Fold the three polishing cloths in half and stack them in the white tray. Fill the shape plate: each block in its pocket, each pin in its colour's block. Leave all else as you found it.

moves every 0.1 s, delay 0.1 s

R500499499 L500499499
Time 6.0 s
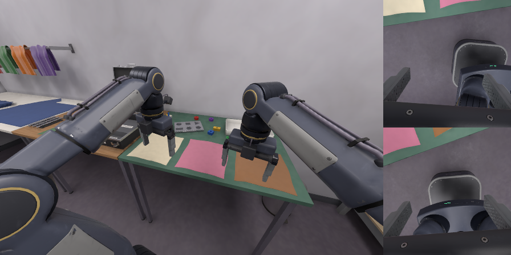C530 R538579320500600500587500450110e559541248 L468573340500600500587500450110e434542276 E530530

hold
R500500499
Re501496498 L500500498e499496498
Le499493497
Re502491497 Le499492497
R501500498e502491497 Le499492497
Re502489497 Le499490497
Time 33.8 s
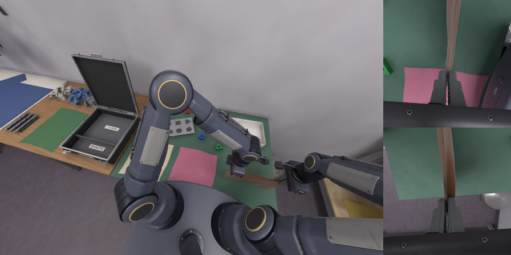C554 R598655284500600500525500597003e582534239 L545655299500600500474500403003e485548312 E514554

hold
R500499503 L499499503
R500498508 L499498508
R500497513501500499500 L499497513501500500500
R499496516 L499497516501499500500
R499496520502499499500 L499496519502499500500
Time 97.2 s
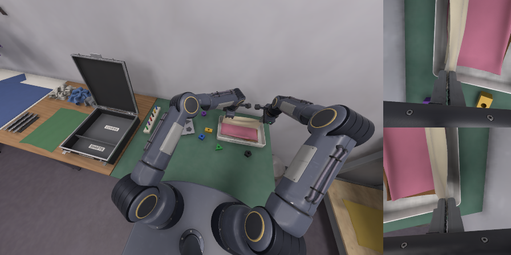C554 R611665382506595529520470593002e593567299 L558665394507595529479530407003e490585337 E514554

R496510488 L496511488
R496510488 L496510488
R497510488 L496509488
R497510488 L497510488
R497509489 L497510489
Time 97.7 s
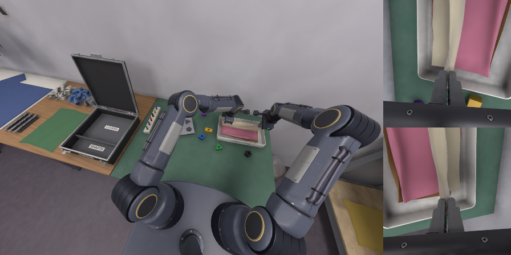C554 R610671376506595529520470593002e594566298 L557671387507596529479530407003e489583337 E514554

R496510489 L497510489
R496510488 L496510488
R497510488 L496510488
R497510489 L497510489
R496511489 L497511489
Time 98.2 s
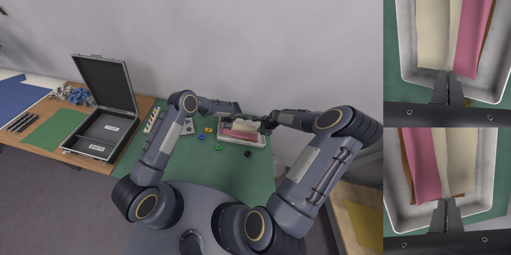C554 R609677370506595529520470593002e594566297 L556677382507595529479530407003e489582336 E514554

R497510489 L497511488
R497509489 L497509489
R497508489 L496508490
R497507490 L497507491
R498505493 L498506492
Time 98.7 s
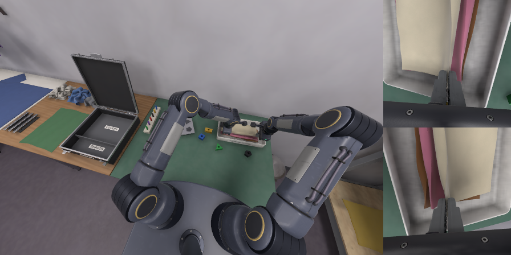C554 R607683364506595529520470593002e595566297 L554683376507596529479530407003e490582336 E514554

R498504494 L498505494
R498503496 L498503496
hold
hold
hold
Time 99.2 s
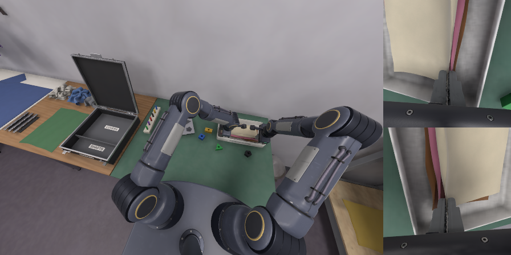C554 R607686362506595529520470593002e595567298 L554686373507596529479530407003e491582335 E514554

R499499499500500500514 L499499499500500500514
hold
hold
hold
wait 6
R499497498 L498498498
